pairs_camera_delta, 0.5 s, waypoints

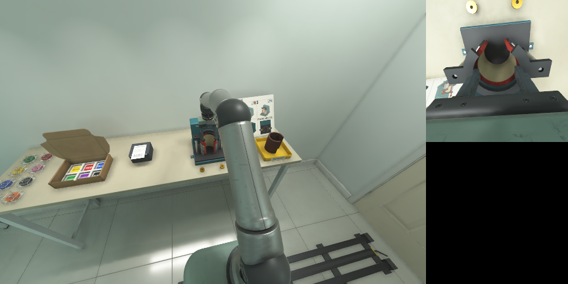R -27 -47 873, 0 72 69, -98 14 -14, 64. Base. Head -11 43. Camera 743, 0 -73 -68

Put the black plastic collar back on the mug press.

position x=+0 y=+7 z=+6 grip=+3 | base forward=+0 left=+0 turn_left=+0.0
